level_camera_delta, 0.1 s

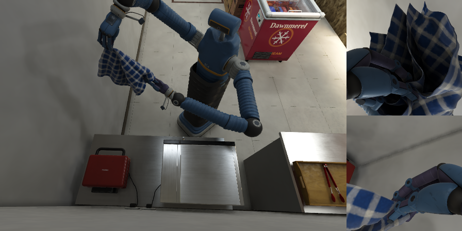R -310 547 678, -41 91 1, -39 -16 -91, 0, tips 15 28 144, 25 43 143, 9 43 144, -10 42 138. L -166 756 657, -68 -73 0, 42 -39 -82, 0, tips 15 -37 144, 23 -50 141, 2 -44 141, -10 -35 58. Camera 2267, 0 88 48, 100 0 0

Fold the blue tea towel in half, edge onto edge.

R499501494500500499499t502534495i492483489m497488493r500500499 L506498496496491498500t503469493i497512494m503513492r500500500
